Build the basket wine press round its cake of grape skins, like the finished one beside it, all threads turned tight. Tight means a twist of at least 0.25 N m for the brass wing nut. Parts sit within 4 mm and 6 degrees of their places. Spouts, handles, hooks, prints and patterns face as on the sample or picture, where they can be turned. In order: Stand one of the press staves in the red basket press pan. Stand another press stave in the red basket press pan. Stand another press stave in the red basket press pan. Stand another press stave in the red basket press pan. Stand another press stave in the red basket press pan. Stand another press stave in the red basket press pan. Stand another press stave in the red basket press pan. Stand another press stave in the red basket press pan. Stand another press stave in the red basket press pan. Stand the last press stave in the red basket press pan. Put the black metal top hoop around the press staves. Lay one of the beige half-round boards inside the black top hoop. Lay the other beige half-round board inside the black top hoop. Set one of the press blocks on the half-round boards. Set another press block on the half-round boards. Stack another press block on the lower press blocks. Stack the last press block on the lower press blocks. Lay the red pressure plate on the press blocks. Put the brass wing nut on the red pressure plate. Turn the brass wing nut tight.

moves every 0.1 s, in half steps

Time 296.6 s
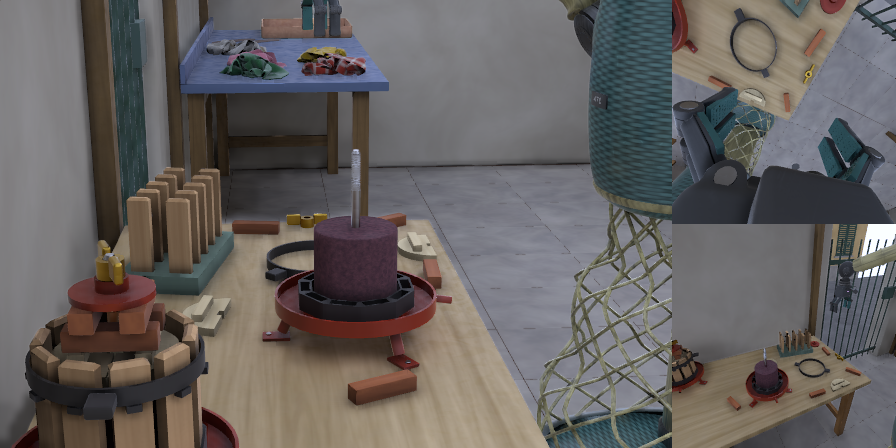C516 R493543750500600501479499598112e574446831

hold
R500496500
R500484500e500484500
R501468498e500468500
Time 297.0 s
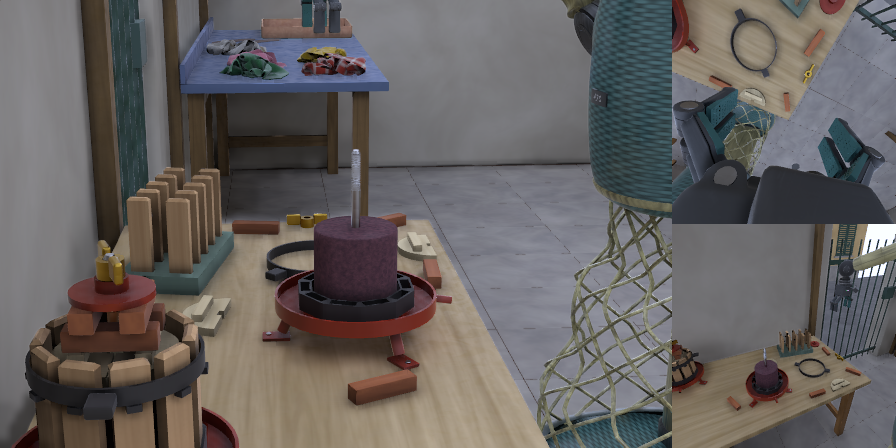C516 R493541750500600500479500598112e574445831

R501454498e500458500
R503448499e504456500
R500452500e503456499
R500456500e500458500
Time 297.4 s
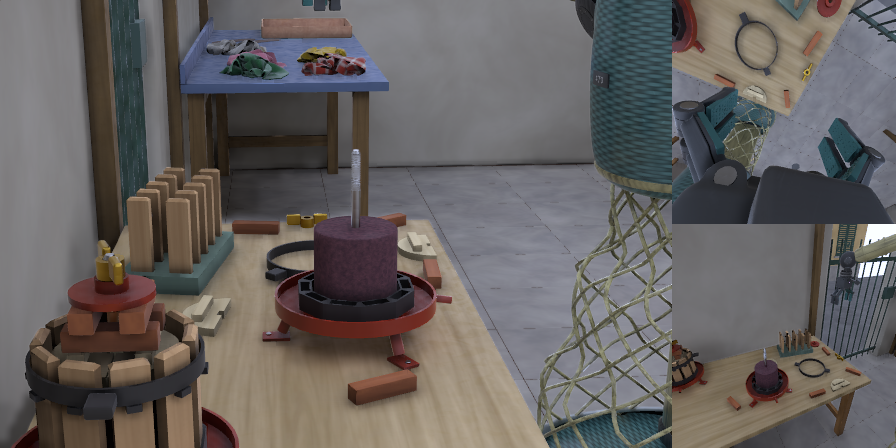C516 R493530750500600501479500598112e574435831

R501460498e500458500
R501458498e500458500
R501458498e500458500
R500460500e500460500
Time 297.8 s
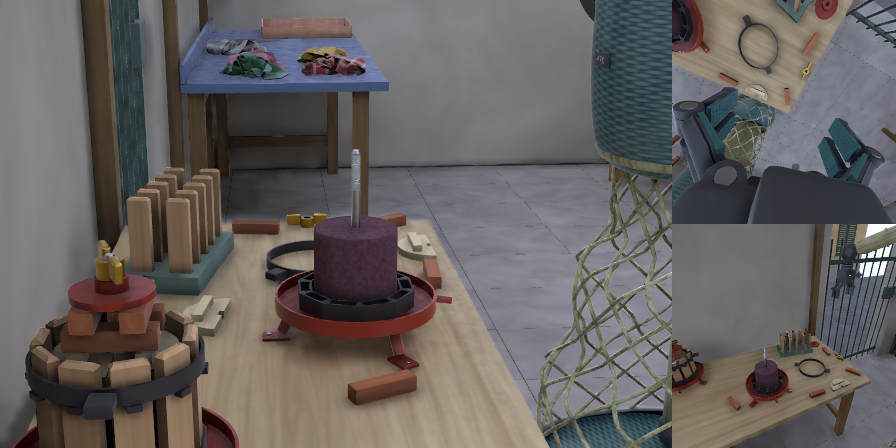C516 R494521750500600500479500598112e574426831

R500462500e500462500
R500468500e497462501
R501480498e496470500
hold
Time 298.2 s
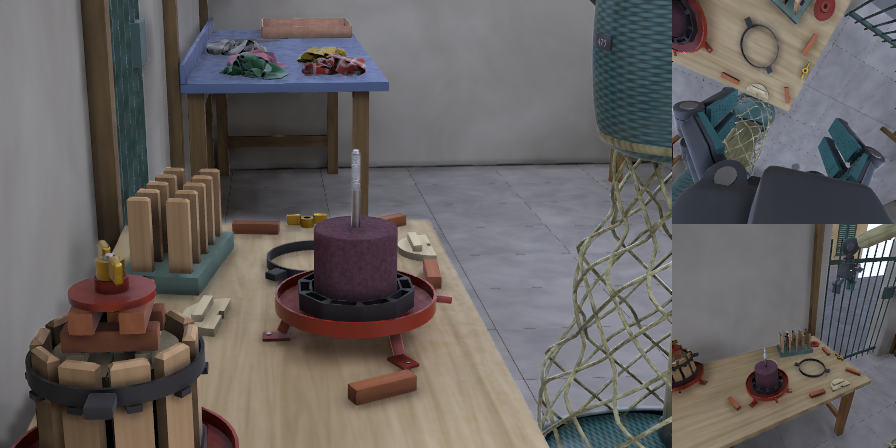C516 R493515750500600500479500598112e574418831

hold
hold
hold
hold
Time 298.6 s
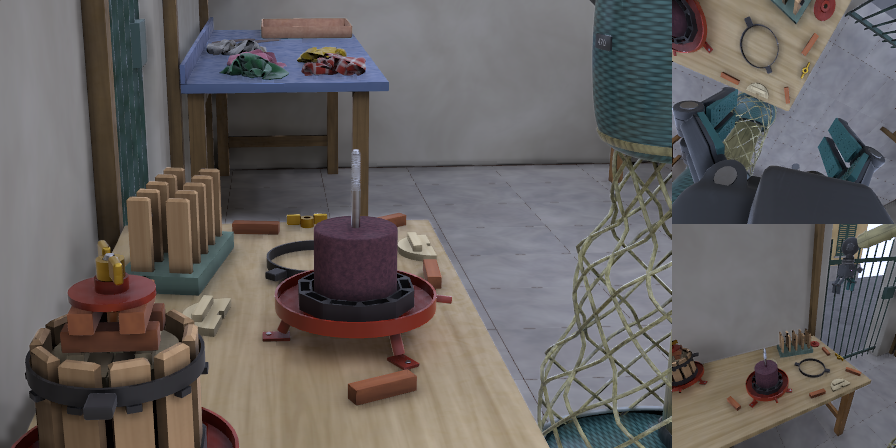C516 R493516750500600500479500598112e574418831

B502500505
B509500518
B518501536
R493504491 B525501551
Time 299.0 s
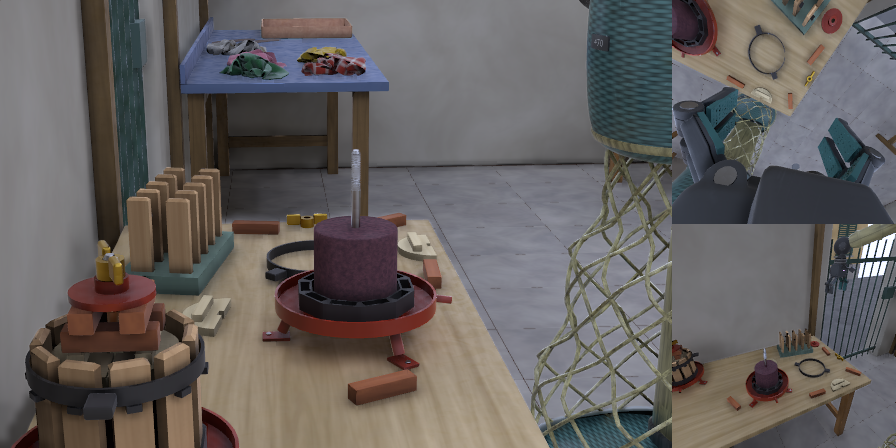C516 R488515735500600500472500596112e565418824

B529501557
B529501556
B524501549
B516501535
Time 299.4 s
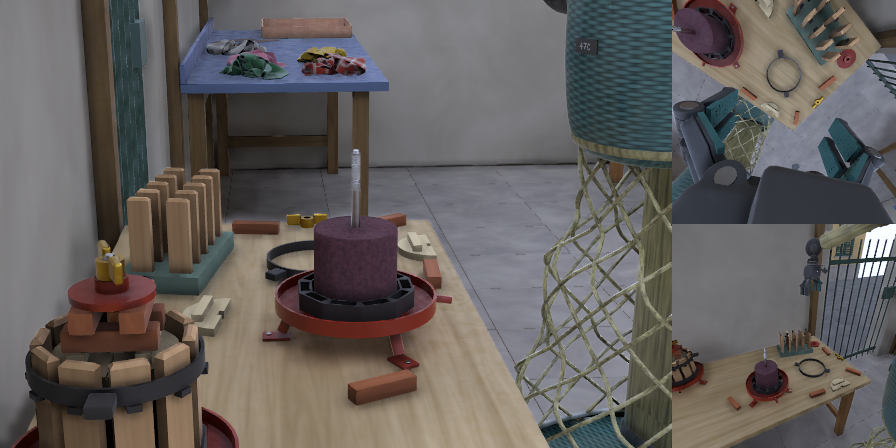C516 R479516702500600501457499590112e540418801

B508500515
R504496508
hold
hold
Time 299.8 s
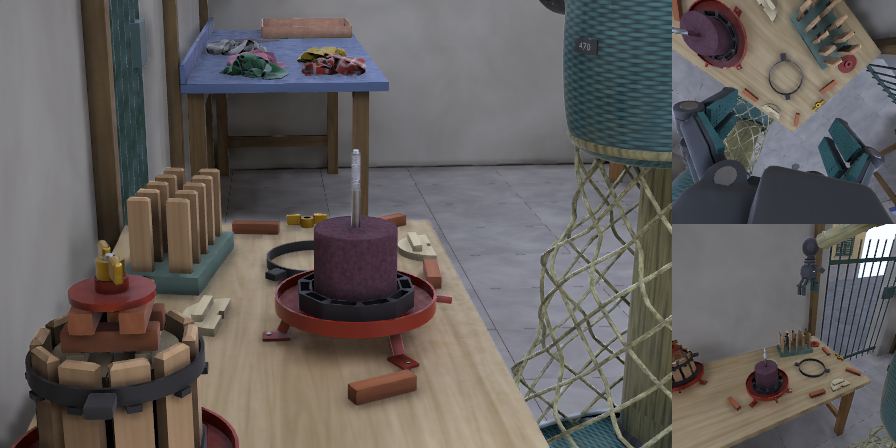C516 R479515700500600500456500590112e537418797

hold
R501500496
hold
hold
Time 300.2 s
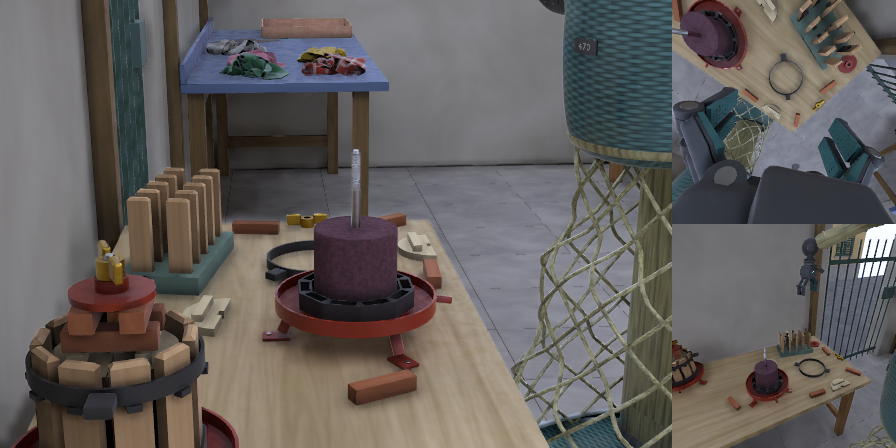C516 R479515700500600501456500590112e537418797

hold
hold
R500486497
R497478498
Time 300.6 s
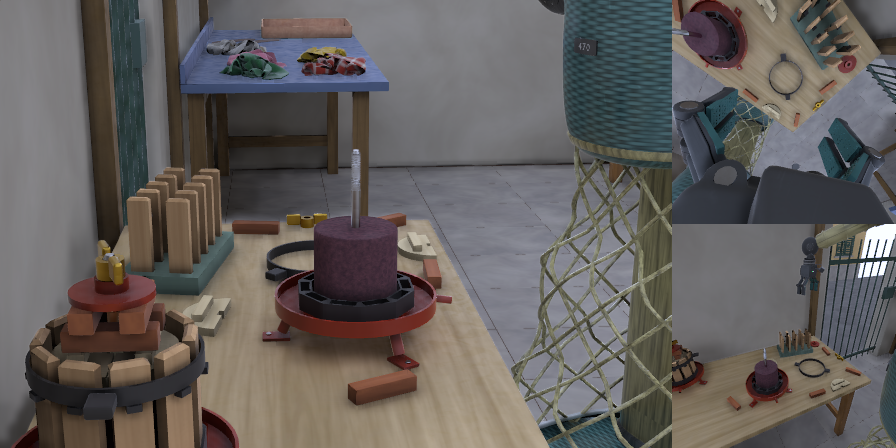C516 R478514700500600500456500590112e537418798

R486496492500502500500
R470528487500506500487
R453564477500510500500
R444586473500514500468e451534448
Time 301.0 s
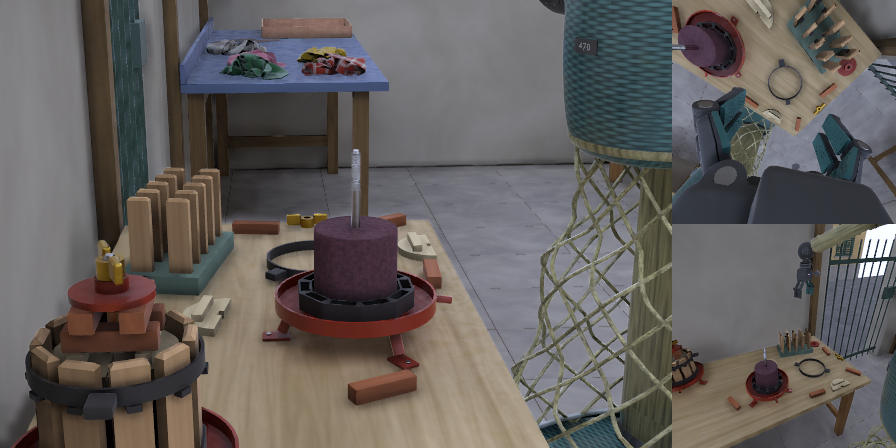C516 R471522696500600500461500592095e533420792

R442598471500518500500e446542445
R441602473499522502470e447544440
R441602473499524502500e449546437
R441604473499524502472e450552436
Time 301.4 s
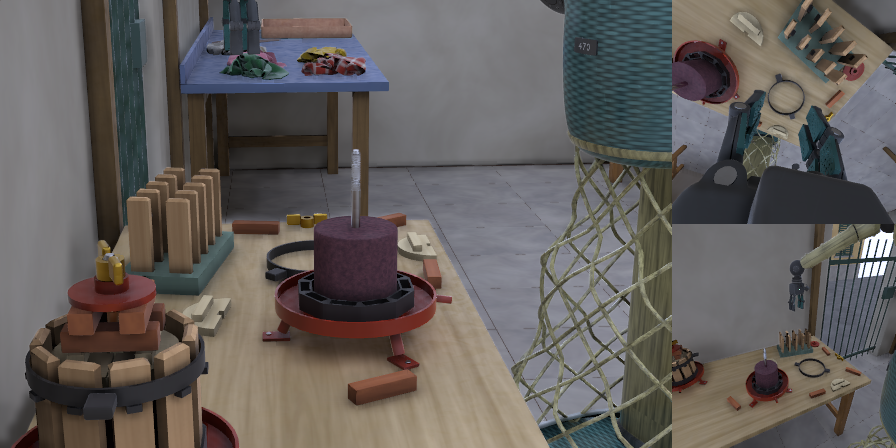C516 R458544691501600501477500597055e522430779

R442604471499524502500e452556437
R441604473500524503489e452562437
R439604472500526503500
R441606473499524502500
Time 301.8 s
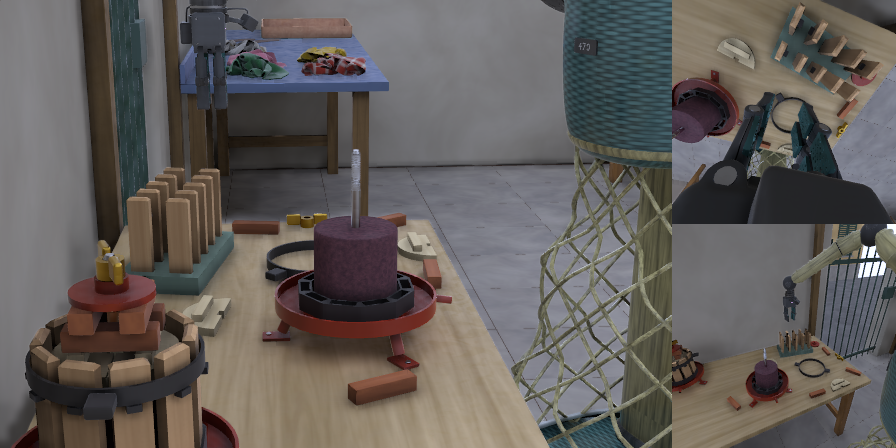C516 R445567684501600501495499600035e511443765

R442606471499522502500
R444604475499522502500e461582448
R448600476498520503500e463584455
R455592481498514503500e470578459
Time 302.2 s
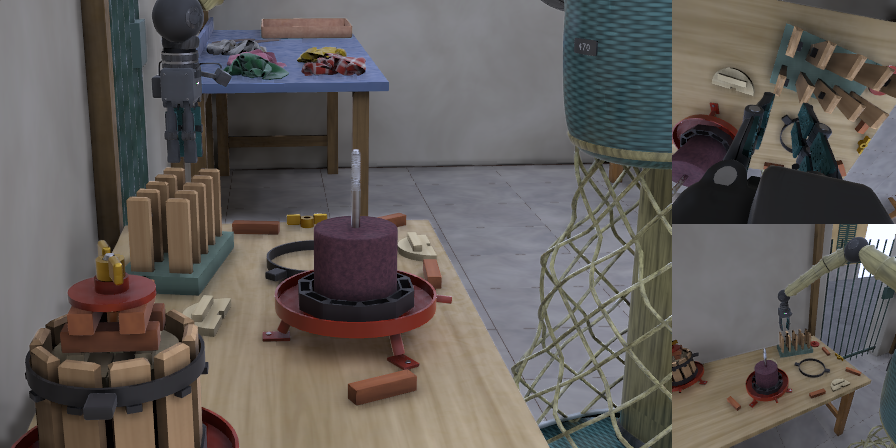C516 R433589679501600500510500600035e502461753

R470572487500510503500e479560468
R484548491e487540481
R493522495499502502500e496516492
R500506500
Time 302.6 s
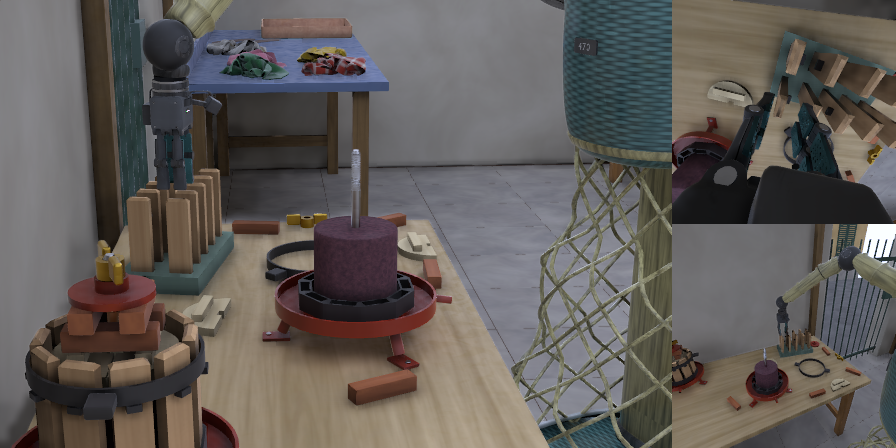C516 R430598678500600500513500599035e499471748

hold
hold
hold
hold
R502516494
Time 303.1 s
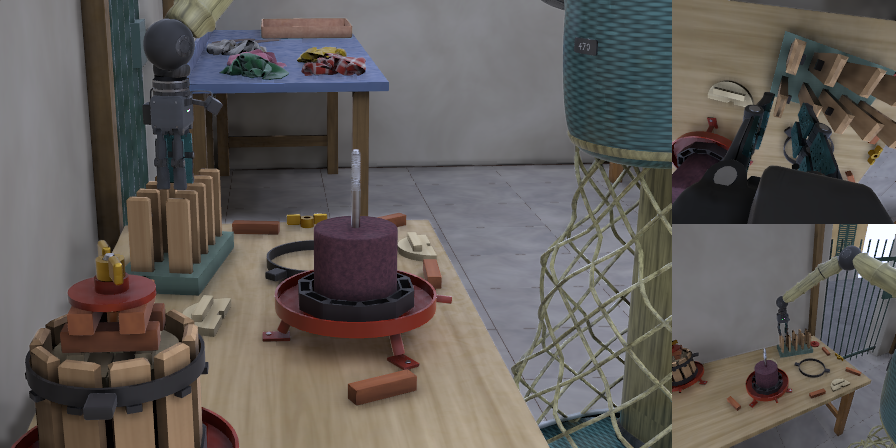C516 R430598678500600500513500599035e499471748

R504534488
R504546491
R501546496
R500538500
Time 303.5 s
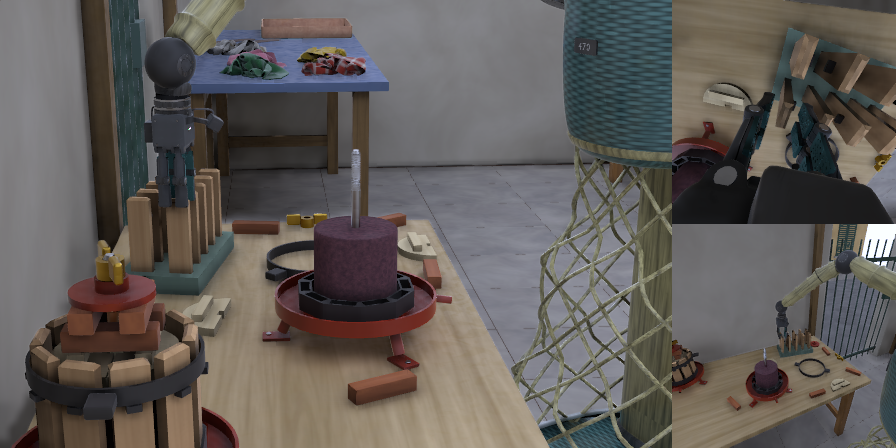C516 R430607676500600500513500599035e498476745

R502528501
R502514501
hold
R500498500
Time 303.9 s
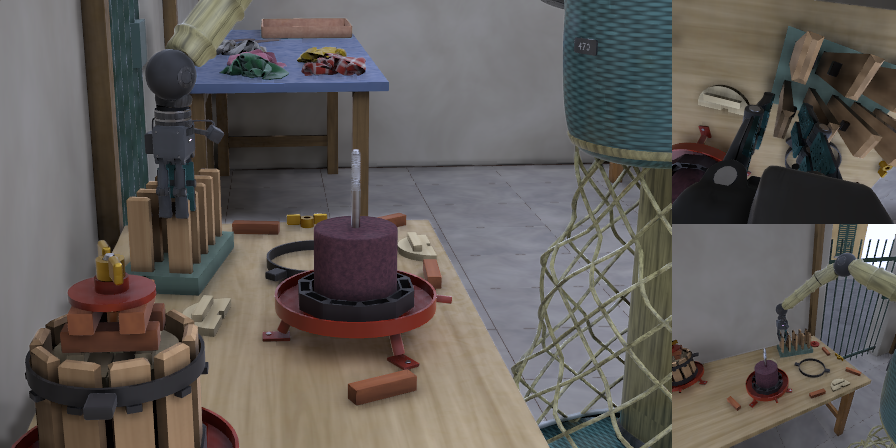C516 R430611676500600500513500599035e497479744

R500500500500500500464
hold
hold
hold
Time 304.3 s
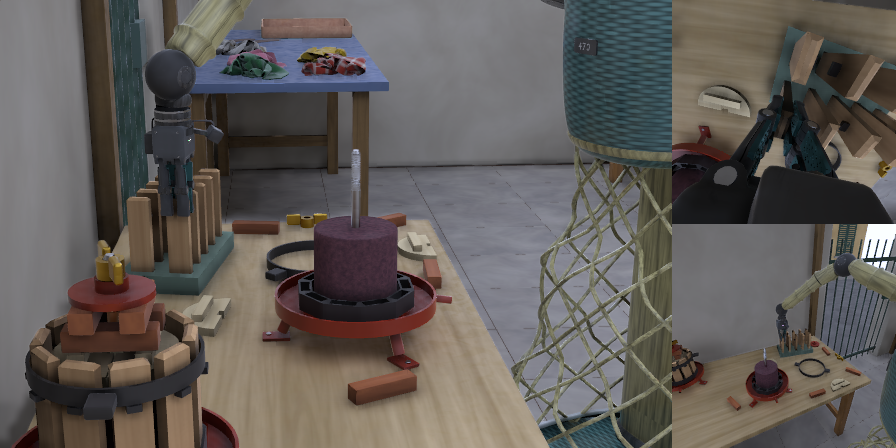C516 R430611676500600500513500599013e497479744

hold
hold
R501498498
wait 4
R500478500
R503458500e505474513
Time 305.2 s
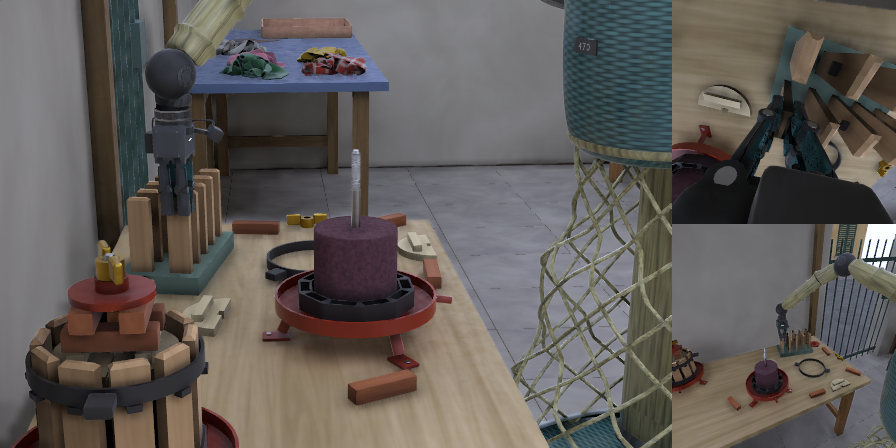C516 R430609676500600500513500599013e497478744

R507444497e508466516
R516444494500498500500
R542444478500492500500
R575450462500486500500
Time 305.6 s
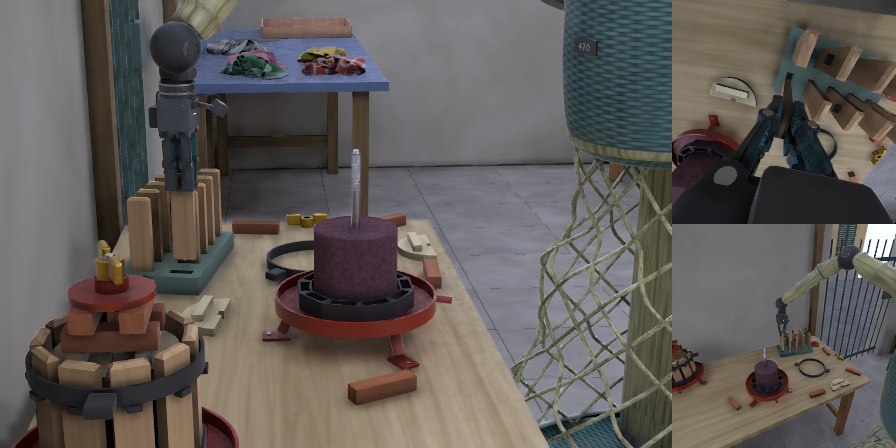C516 R435598674500600500511500599013e500468746

R601454451501480498500e532436486
R614458446501476498500e533440484
R617464445501474498500e534444480
R617466445500472500500e535448478
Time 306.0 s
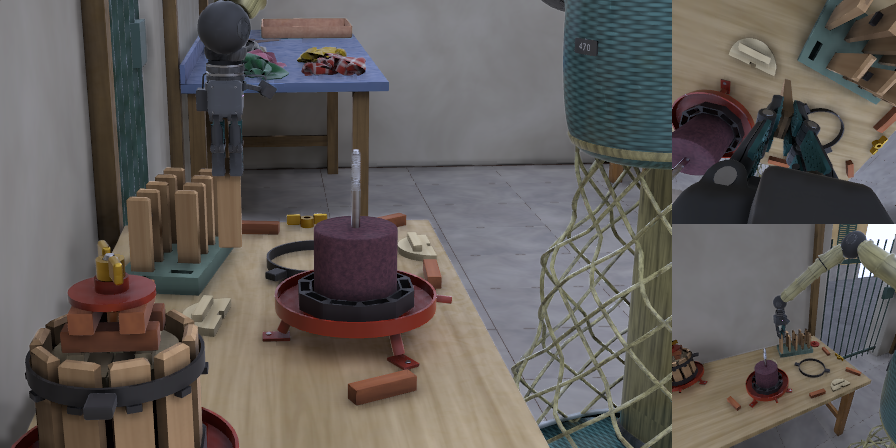C516 R458589663499600500494500600013e508454742

R616466442500472500500
R617468445501472498500
R619470442500474497500
R614476446500476497500e533466470
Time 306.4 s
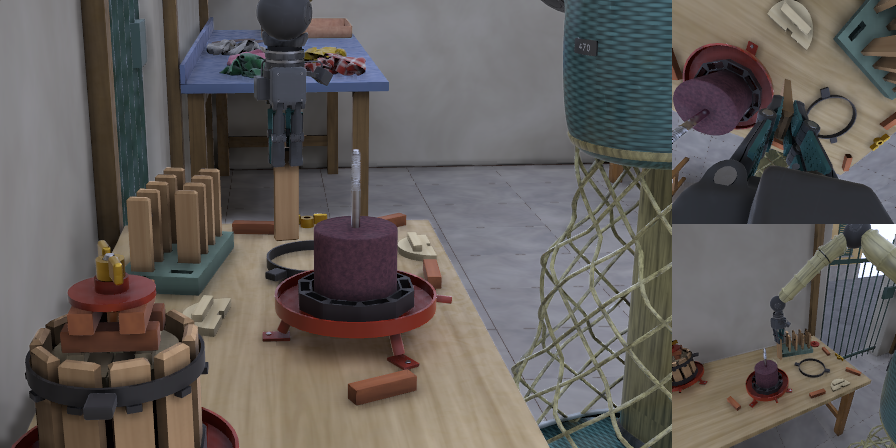C516 R483582652499600500473500596013e517444735

R598488454498482499500e526478470
R576502465500488500500e519490469
R542518478e507506476
R516528492500498497500e495516482
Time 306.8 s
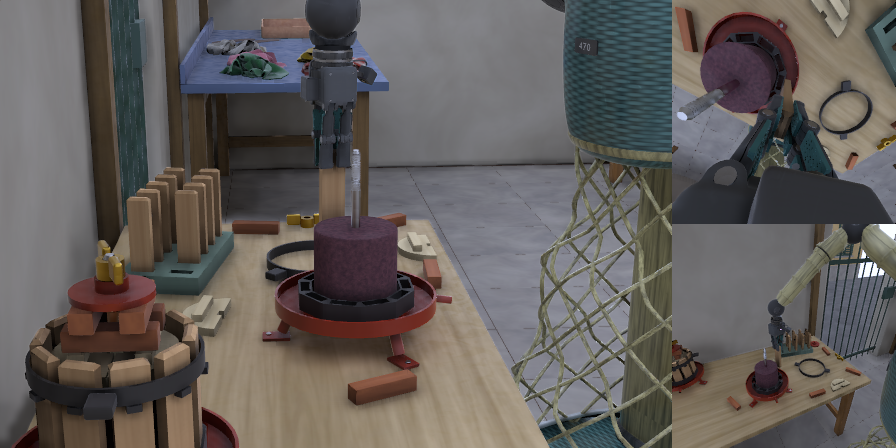C516 R500582644499600500464499593013e522441728

R501522498e493512493
Re497504498
hold
hold
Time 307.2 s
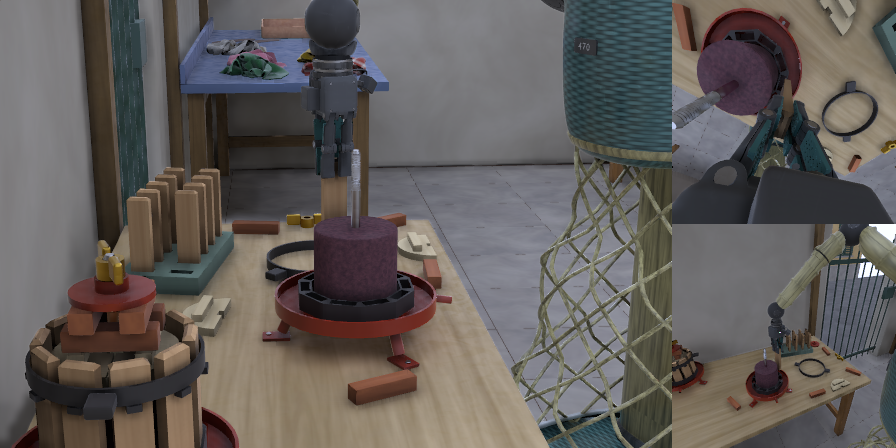C516 R500585644500600500464500593013e521442727

hold
R503514492
R508526486502500501500
R506536487
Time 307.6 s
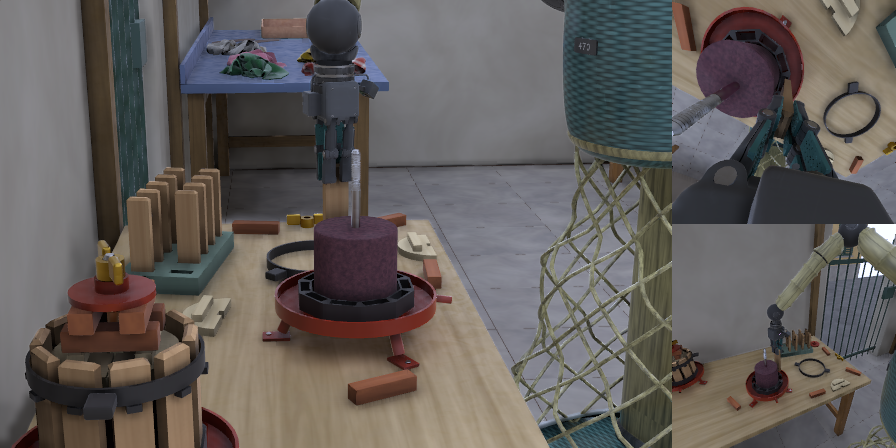C516 R501588642500600500464500593013e521444724

R505538493
R502540501e490524486
R499536502e491524489
R500528500e494518491
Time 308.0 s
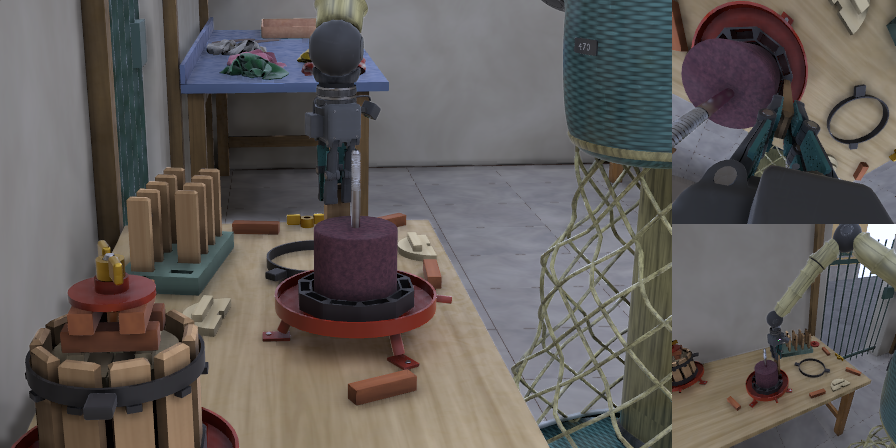C516 R501596642500600500464500593013e519449720

R501520498
R501510498
hold
hold
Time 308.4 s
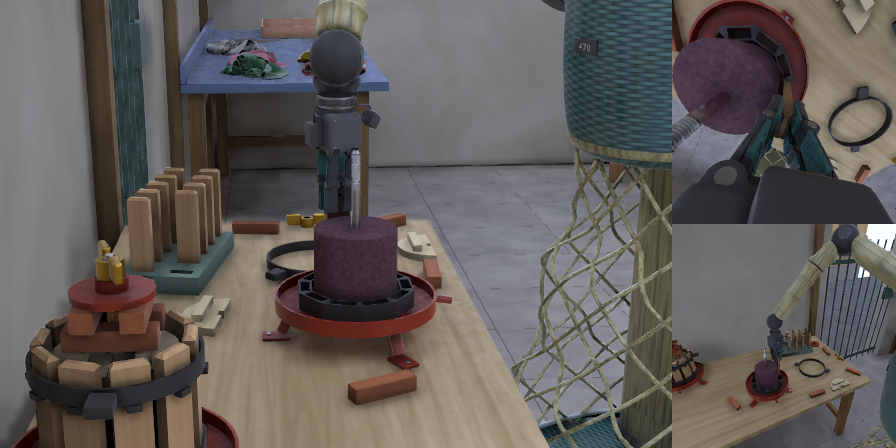C516 R501599641500600501464499593013e519451719

R499500502499500502513
hold
hold
hold
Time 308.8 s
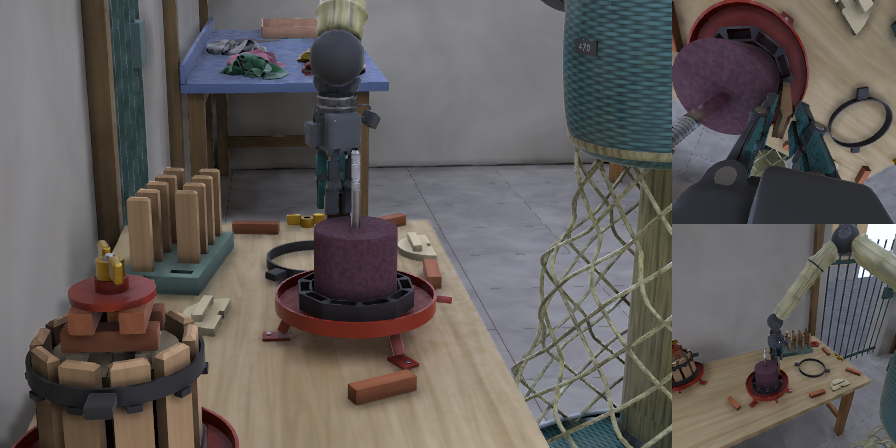C516 R501599642499600500464500593026e519450719

R500488500
R500468500
R499452502
R494450505
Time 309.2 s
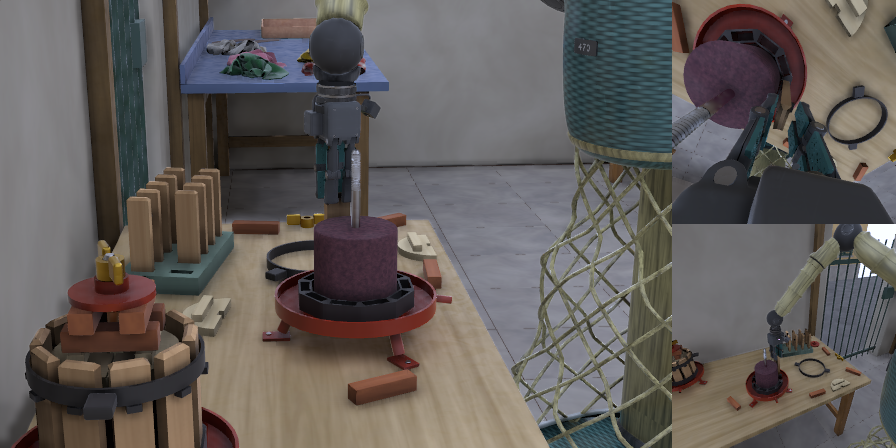C516 R501593642499600500464500593026e521447721

R473462520501504498500e490486539
R445478540501510498500e476498552
R418492557500514500504e471506558
R403500569500518500500
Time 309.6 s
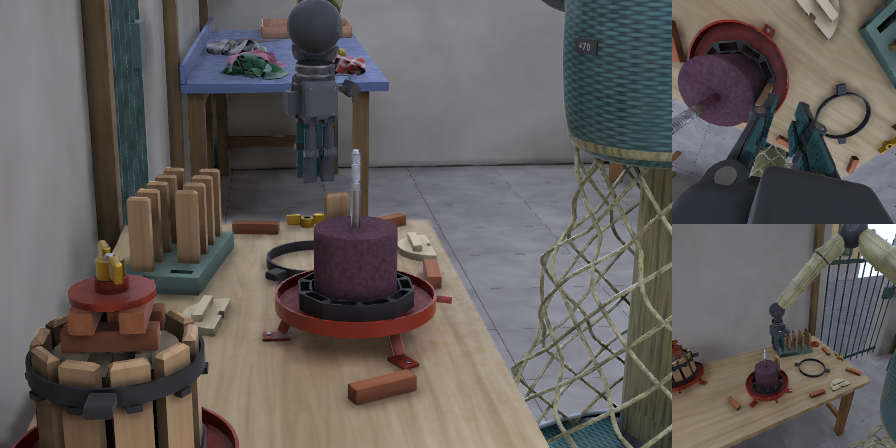C516 R490587649499600500470499595028e517445731

R398504575500522500505
R398508575500526500500
R397512574500526500500e468526553
R395512573500526500500e466532555
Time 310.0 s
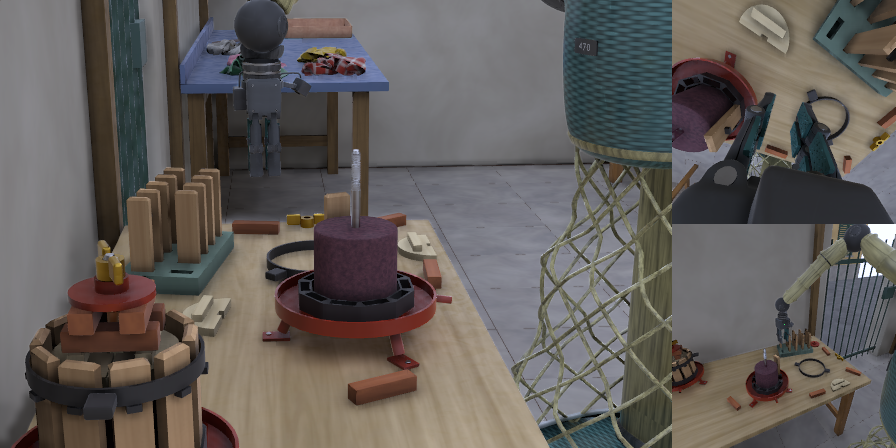C516 R467589665500600500487500599033e510450743

R397512574500526500500e471532548
R398512575500526500500e473534542
R402514570500522503503e474536540
R406522568500518503500
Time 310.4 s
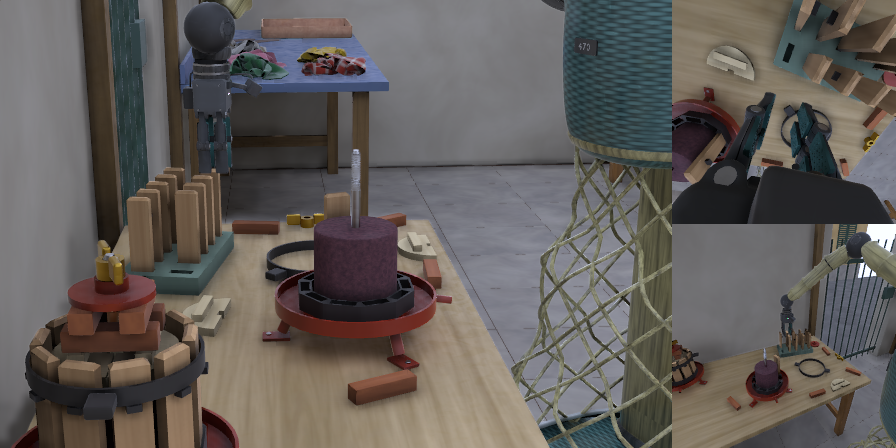C516 R445592681500600500506500600033e504458754

R424526556502514501500
R450528536500510500500
R475520514
R495508504
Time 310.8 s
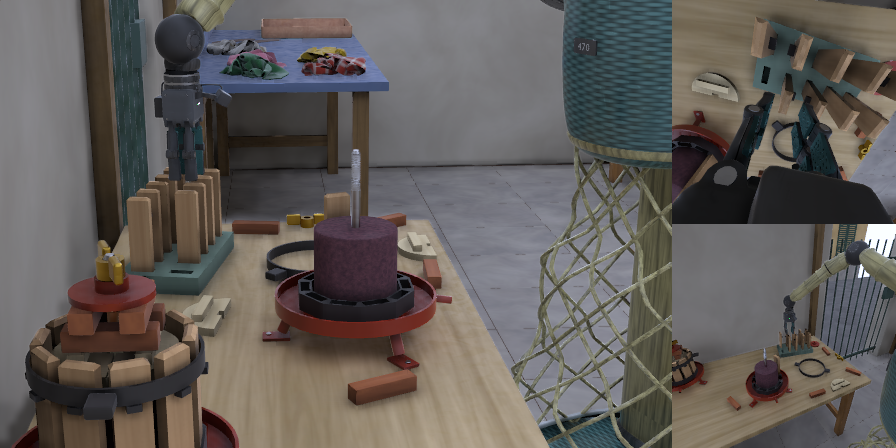C516 R433598690501600500514500599036e500465757

R500498500
R501498498
hold
hold
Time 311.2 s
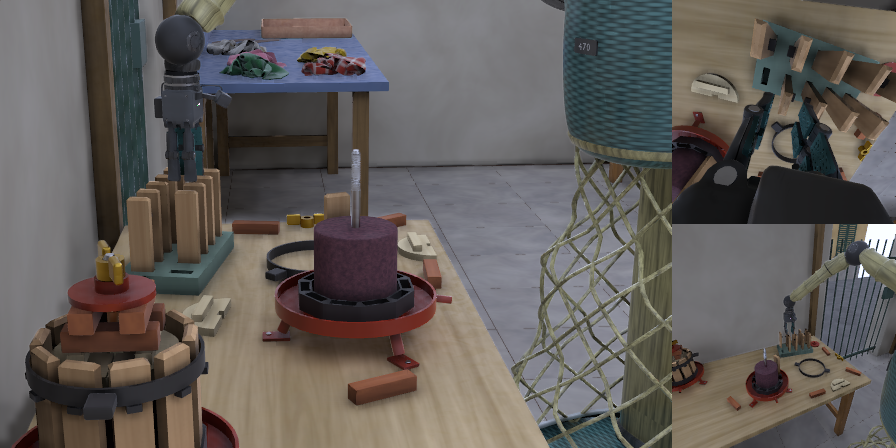C516 R433598690500600500513500599036e500465757

R497518500502500501500
R493536503
R494548501
R497548500
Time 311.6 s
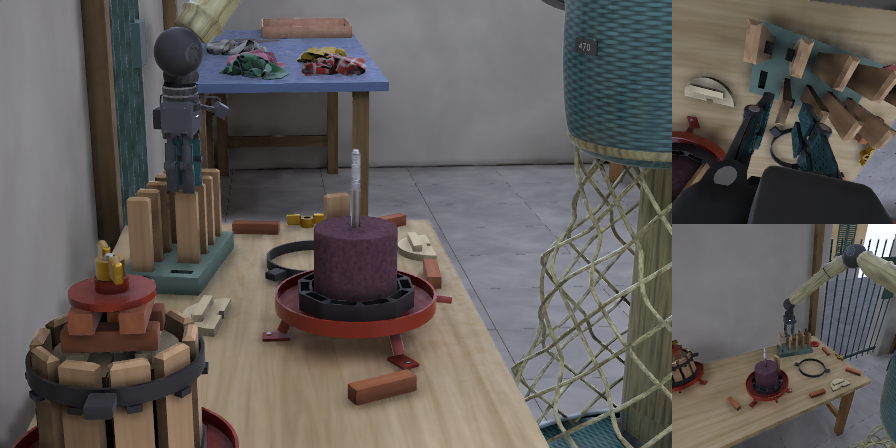C516 R432604690500600501513499599036e498470755

R502538501e491526496
R503528500e493520500
R500512500
R500504500
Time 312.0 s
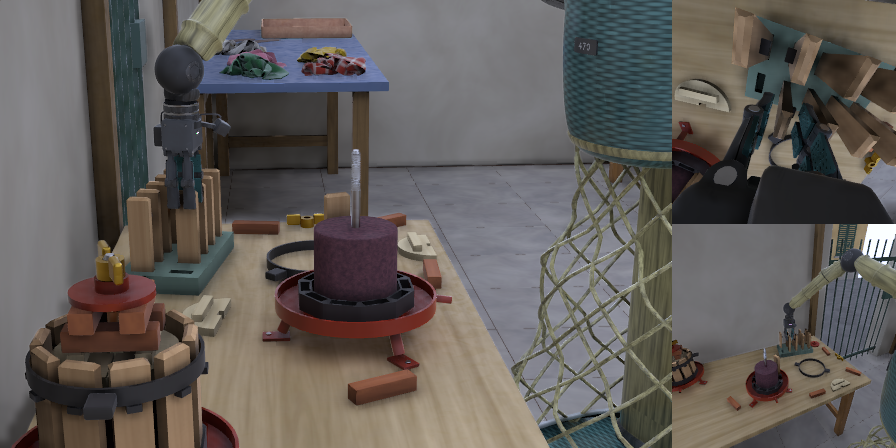C516 R432610690500600500513500599036e497474754

hold
R503500500500498500464
hold
hold
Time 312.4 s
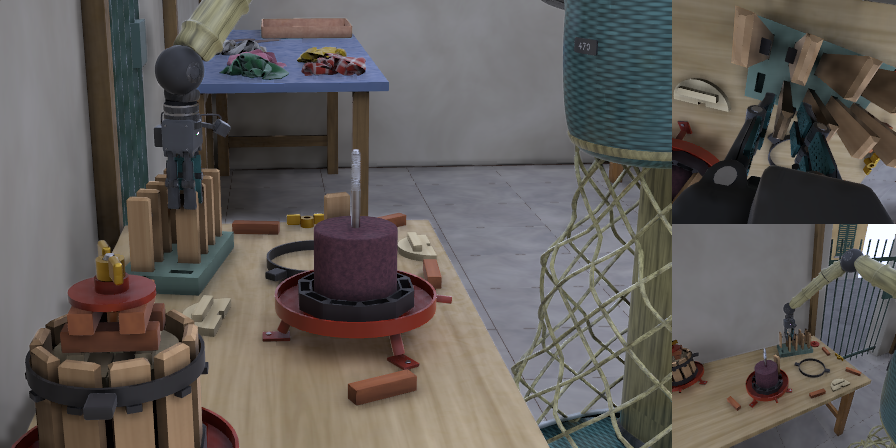C516 R432611690500600500512500599022e497474754

hold
hold
hold
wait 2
R500480500
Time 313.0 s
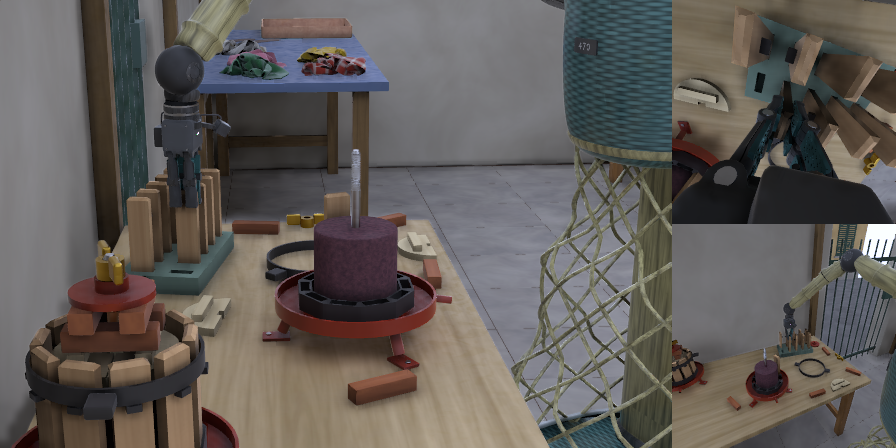C516 R432610690500600500512500599013e497474754

R500460500
R504446498
R511444491500496500500
R531448470500486500500e516464499
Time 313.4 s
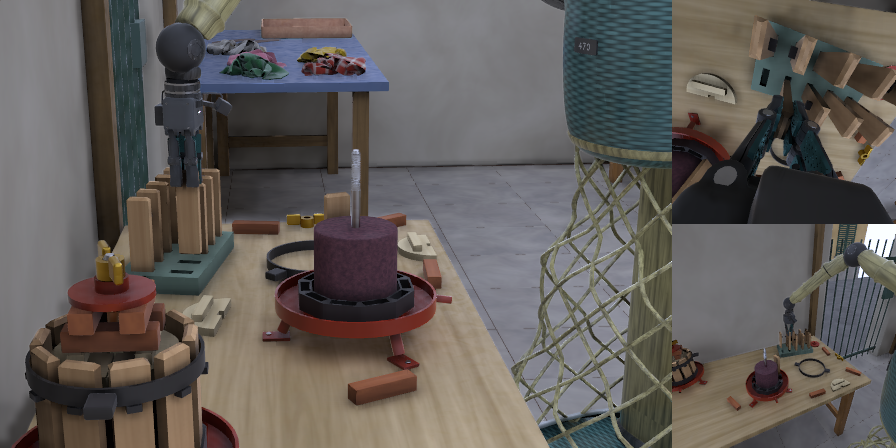C516 R433599689500600500510500599013e499467755

R551456448500478500500e518464488
R570462432501466498500e519466477
R581462420501456498500e520468472
R585468418500452500500e518472471
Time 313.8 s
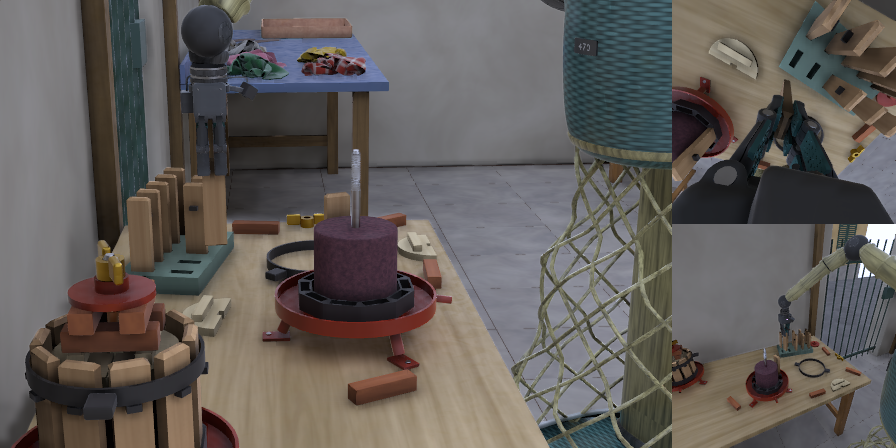C516 R449591674500600501483499598013e503459751

R585472418500448500500e516478470
R584474419500446500500e513484470
R584476419500446500500e513488470
R584474419498446499500
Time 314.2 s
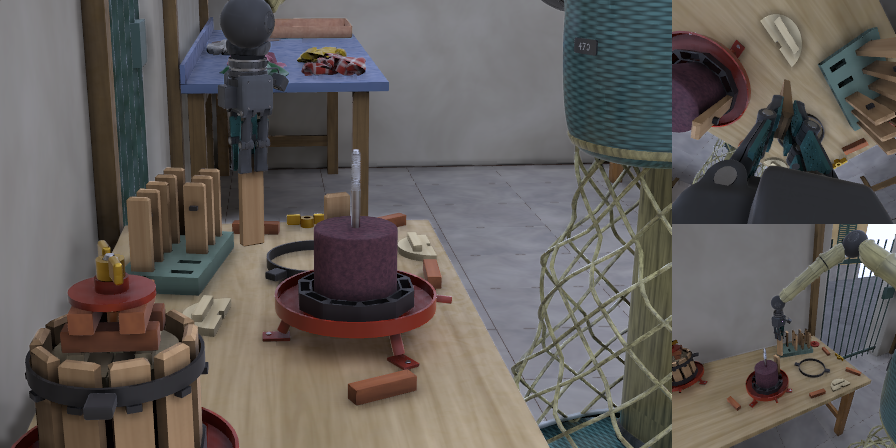C516 R467586657499600501445499584013e507455744

R586476419500448497500
R585478418501452498500
R584486419500458500500e515500454
R571496430498468499500
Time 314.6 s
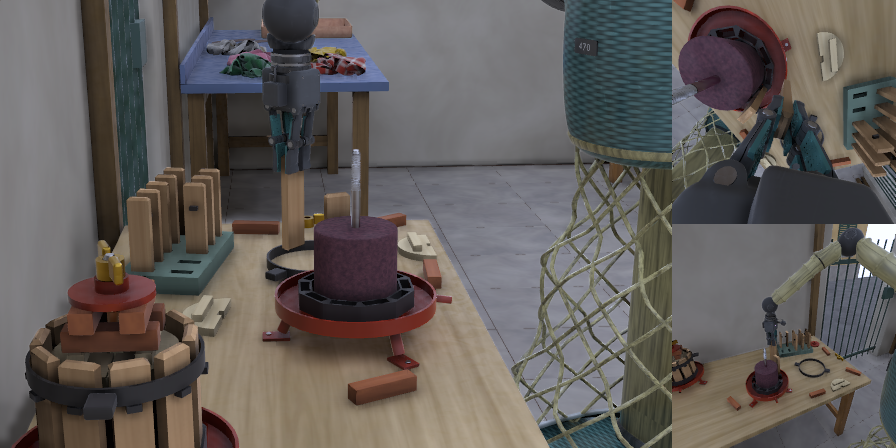C516 R485582639499600501420499560013e511453734

R553508449498480499500
R528520471498490499500
R510528490500496500500
R501520498
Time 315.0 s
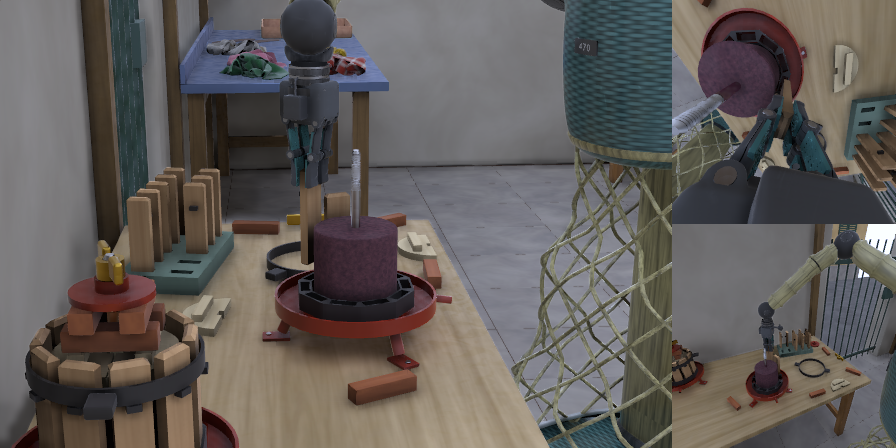C516 R491587634500600501416500554013e512456728

hold
hold
R502498501
R502502501
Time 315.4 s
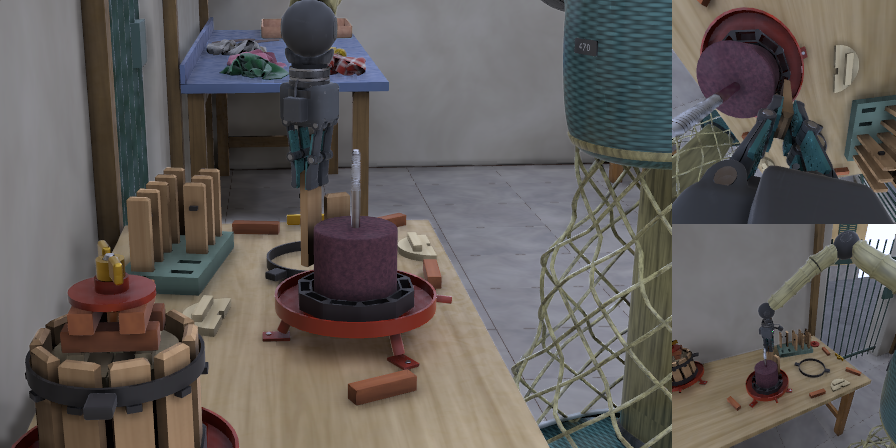C516 R491587634500600500416500554013e512456727

R504512498
R507522493
R506530495500498500500e492522490
R502534497
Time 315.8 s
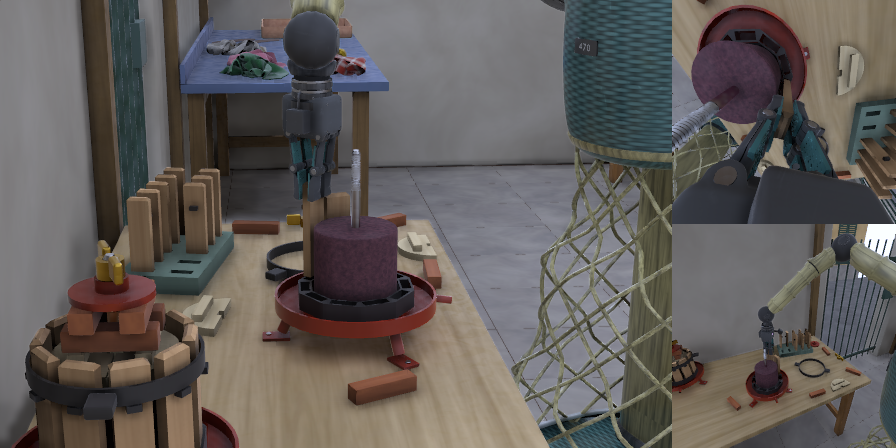C516 R492592633500600501416500554013e511459726

R500532500
R502530501
R503522500
R501516498
